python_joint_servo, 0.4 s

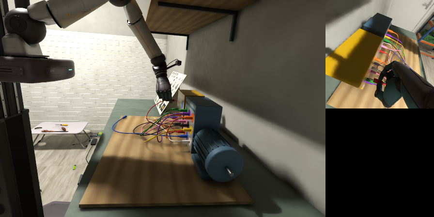R joints -14 64 30 77 113 -63 -14, 601 231 952, 29 25 -92, 5 -97 -24, 0, tips 17 35 107, 19 55 109, 7 45 62, -10 44 55, -22 42 50. Torso joints 829. Base. Camera 557 -652 1154, 0 97 -26, 100 1 6
arm.servo_j([-0.238, 1.116, 0.530, 1.347, 1.978, -1.093, -0.236])
arm.gripper.move(0.000)
arm.move_thumb(0.017, 0.035, 0.107)
arm.move_index(0.019, 0.055, 0.109)
arm.move_middle(0.007, 0.045, 0.062)
arm.move_ring(-0.010, 0.044, 0.055)
arm.move_little(-0.022, 0.042, 0.050)
torso.move(0.829)
base.move(0.000, 0.000, 0.000)

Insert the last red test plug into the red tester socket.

arm.servo_j([-0.244, 1.135, 0.526, 1.299, 1.986, -1.110, -0.230])
arm.move_thumb(0.019, 0.051, 0.098)
arm.move_index(0.022, 0.040, 0.099)
arm.move_middle(0.007, 0.045, 0.061)
arm.move_little(-0.023, 0.042, 0.050)
